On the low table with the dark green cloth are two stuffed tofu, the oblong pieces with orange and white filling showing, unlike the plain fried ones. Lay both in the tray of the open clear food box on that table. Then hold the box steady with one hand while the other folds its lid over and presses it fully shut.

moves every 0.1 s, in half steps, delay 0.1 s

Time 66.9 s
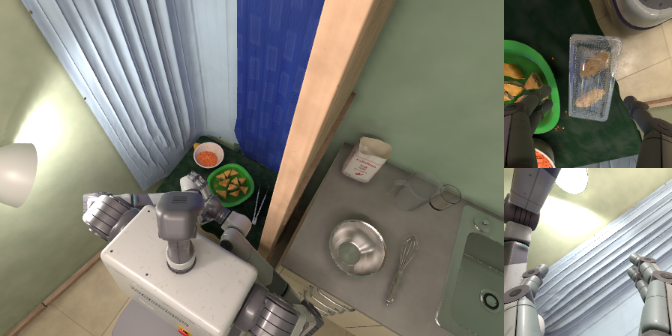C561 R451756367418480554543416533118t500432646i512567646m488567646e556792261 L449879403510599505413511452106t500562645i512439647m488439647e367780357

hold
hold
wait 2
R500496496
R499496494
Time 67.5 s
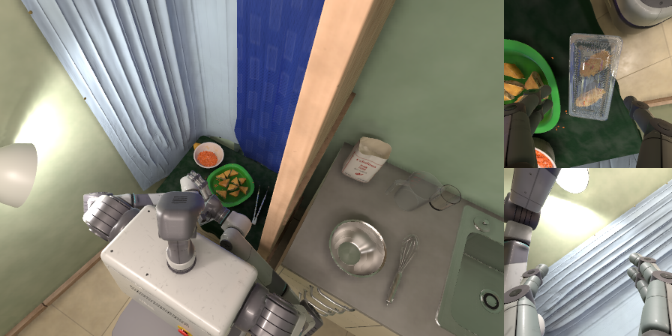C561 R451756367418480554543416534118t500432646i512567646m488567646e556792261 L448879403509599506413511452106t500562645i512439647m488439647e367780357

hold
hold
hold
Rt500504499i500494500m500494500 L502516497500502500500
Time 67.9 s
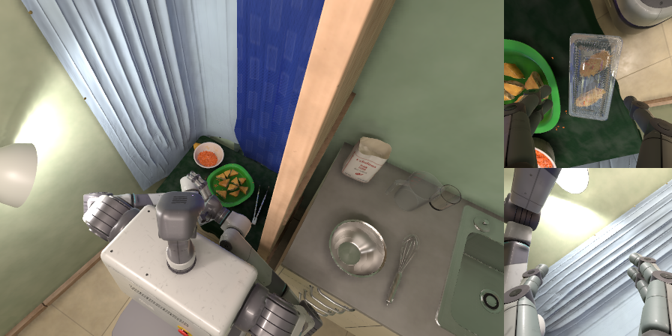C561 R451756366418480554543416534118t500432646i512567646m488567646e555792261 L448879403509599506413511452106t500562645i512439647m488439647e367780357

Rt500510499i500488500m500488500 L502536497500504500500
Rt500510500i500487500m500488500 L502546497500504500500
Rt500509500i500487500m500488500 L501542498
Rt500506500i500487500m500488500 L502542497
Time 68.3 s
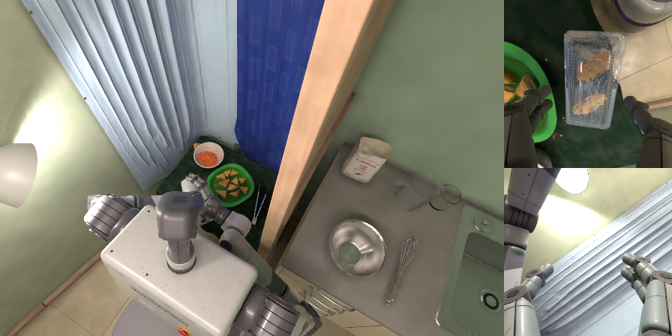C561 R451756366418480554543416534098t500441645i512556646m488556646e555792261 L449887403509599505412511454106t500562645i512439647m488439647e370782357

Rt500505500i500487500m500488500 L501540498
Rt500506500i500487500m500488500 L500538500
Rt500508500i500488500m500488500 L500532500
Rt500509500i500488500m500488500 L500518500
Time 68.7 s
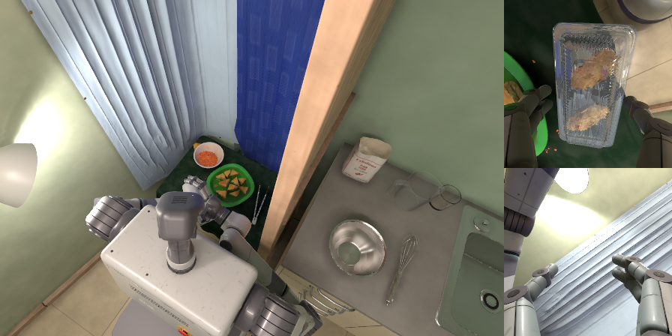C561 R451756366418480554543416534076t500448646i512541646m488542647e555792261 L449895403509599505412511454106t500562645i512439647m488439647e375785356

Rt500510500i500488500m500488500 L501504498
Rt500509500i500488500m500488500
Rt500509500i500495500m500489500
Rt500512500i500495500m500495500
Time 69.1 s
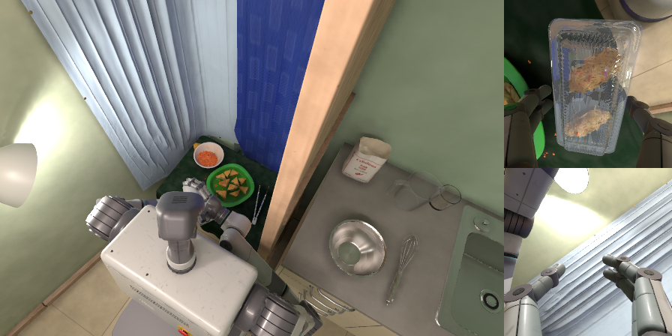C561 R451756366418480554543416534052t500459646i512527646m488528647e555792261 L449897403509599505412511454106t500562645i512439647m488439647e377786355

Rt500512500i500497500m500496500
Rt500512500
Rt500502500i500497500m500496500
R500498500503500495500t500502500i500499500m500499500 Lt500493500i500505500m500505500
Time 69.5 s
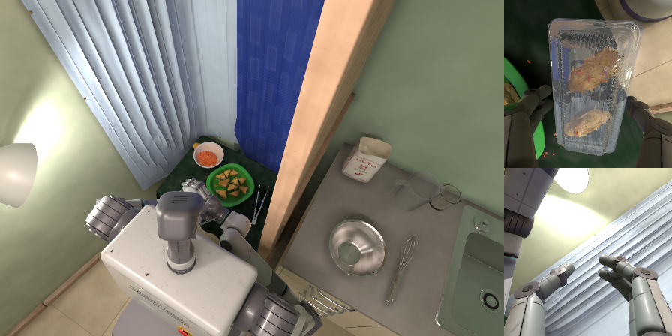C561 R451756366418480554543416534034t500472646i512524646m488523647e555792261 L449897403509599505412511454106t500562645i512439647m488439647e377786355

R497496505508500484500t500502500
R497492517513504468500t500506498i500498499m500498499
R499486528516510456500t500502500i500500501m500501500 Li500505500m500505500
R505478534517516447500t500502500 Li500505500m500505500
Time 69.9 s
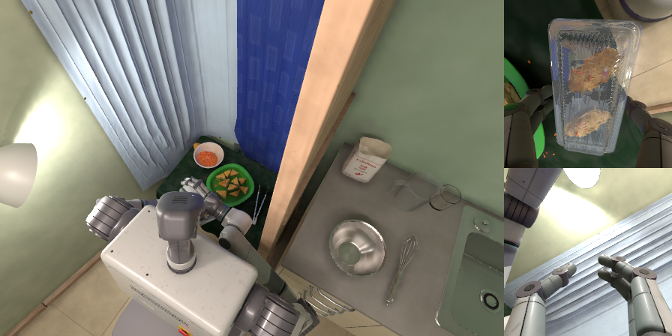C561 R451756369417489555530408527029t500475645i512522646m488521646e554793263 L449897403509599505412511454095t500556645i512444647m488444647e377786355

R516472538519524443500i500501501 Lt500499500i500505500m500505500
R526470537519528446500 Lt500503500i500505500m500499500
R532470532522530450500 Lt500498500i500501500m500502500
R538468526526532450500 Lt500494501i500503501m500504501
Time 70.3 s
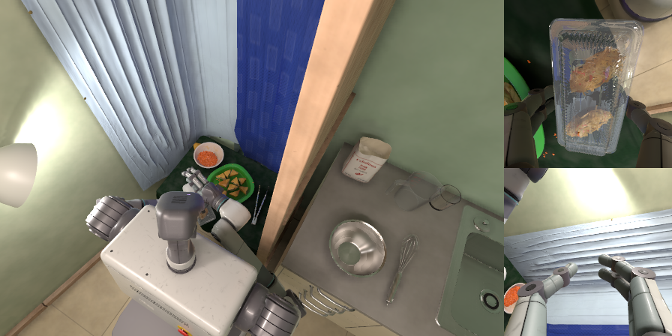C561 R454752377427512568495401513030t500476645i512523647m488523646e543796270 L449897403509599505412511454093t500557645i512448647m488446647e377786355

R539468520530532452500 Lt500489501i500505501m500507501
R542468512531532453500 Lt500491501
R545468507535530456500 Lt500491500i500508500m500508500
R548468499538528458500 L501490498e496494510
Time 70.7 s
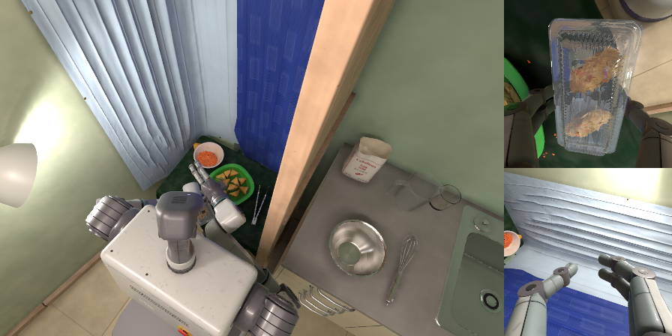C561 R463746382450517585463407497029t500476645i512523647m488523646e539796275 L449897403509599505412511454090t500555646i512447647m488447647e377786355

R552468492540526459500 L501480498m500508500e489490510
R551468482544524459500 L500470500
R548470471547522463500 L498470499
R545474457549518462500 L498468499
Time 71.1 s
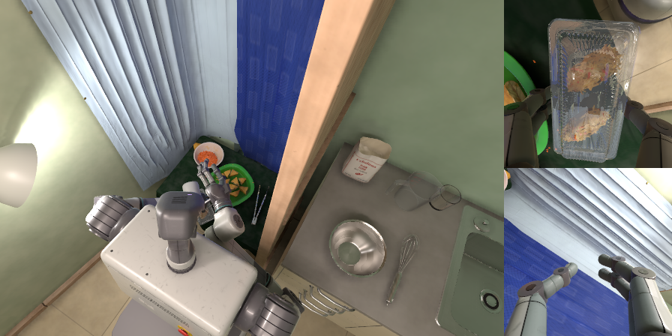C561 R473740381467505594439422483029t500476645i512523647m488523646e542796272 L449894403509599505412511454087t500553645i512449647m488449647e375785357

R541480441550514461500 L501466498t500491500i500509500m500507500
R538496427546508460500 L502464501
R536516416538502458500 L502462501t500491500i500510500
R531542416525496456500 L503460502
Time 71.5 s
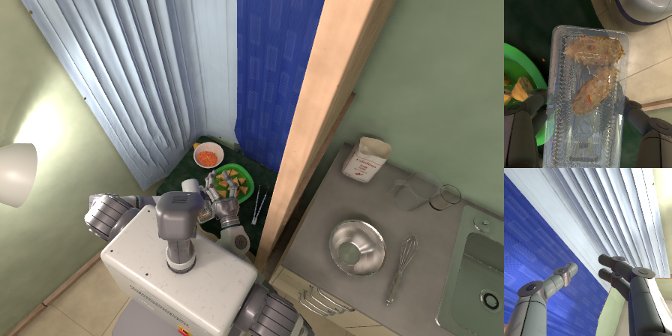C561 R482737368474479594417454467029t500476645i512523647m488523646e549795253 L449887403509599506412511454083t500551645i512450646m488453647e372783357

R525566422511494455500e559440374 L504456505
R518584433502494459500e570430407 L506452506
R514592440498496461500e582426440 L505448510
R514592440499500460500e589420463 L506444513
